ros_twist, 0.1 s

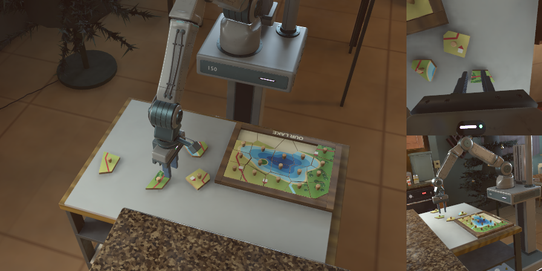R 621 -52 851, 0 0 -100, 99 -13 0, 30. Base. Camera 1381 305 1864, -66 -22 -72, -32 95 0

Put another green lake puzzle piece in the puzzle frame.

twist: {linear: {x: 0.054, y: -0.094, z: -0.063}, angular: {x: 0.00, y: 0.00, z: 0.00}}
gripper: {position: 0.030}
cmd_vel: {linear: {x: 0.000, y: 0.000}, angular: {z: 0.00}}
